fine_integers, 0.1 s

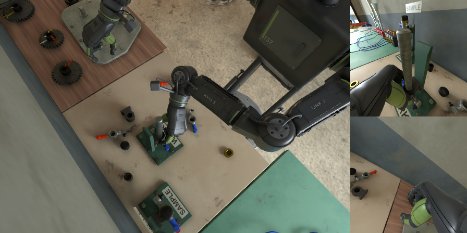R 559 -354 184, -1 1 -100, 98 -18 -1, 27, tips 15 18 124, 15 76 125, 6 44 74, -10 40 66, -21 39 60. L 563 -45 75, 51 -17 -84, -32 -95 0, 18, tips 14 -25 124, 15 -70 126, 6 -45 62, -10 -43 56, -22 -42 51. Camera 688 134 796, -27 -26 -93, -78 62 6
55928,-35429,18393,-24037,-20101,23,2697,1484,1792,12427,1501,7622,12528,635,4356,7403,-971,4046,6572,-2106,3933,5958,56294,-4543,7489,28949,-4745,8463,1777,1384,-2483,12404,1462,-6996,12553,639,-4525,6231,-974,-4260,5590,-2182,-4158,5107

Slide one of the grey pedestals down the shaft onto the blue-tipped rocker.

55975,-35427,18368,-24034,-20104,31,2702,1518,1795,12428,1549,7603,12533,636,4340,7394,-974,4062,6508,-2082,3926,5964,56304,-4564,7396,28961,-4753,8426,2476,1488,-1734,12402,1462,-7593,12551,640,-4477,6477,-979,-4269,5724,-2128,-4111,5143
